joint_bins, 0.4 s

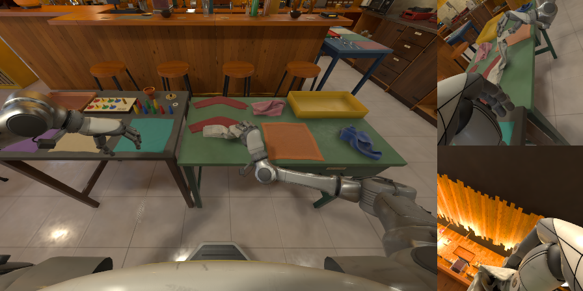R joints 33 48 -71 103 -83 -59 130, 614 -93 965, 91 33 -26, 25 9 96, 0, tips 17 40 135, 24 55 136, 6 55 137, -12 52 132. L joints 8 87 -5 135 99 -58 -15, 461 342 1000, 0 0 -100, -50 87 0, 69, tips 12 -8 134, 25 -94 135, 7 -93 135, -11 -94 131. Torso joints 722. Base. Head 0 50. Camera 131 1 1416, 64 0 -77, 0 -100 0

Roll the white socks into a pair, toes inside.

127 131 126 125 120 129 139 0 128 128 128 128 128 128 128 128 128 128 128 128 128 128 128 128 128 128 128 170 128 128 128 128 128 128 128 128 128 128 128 128 128 128 128 128 128 128
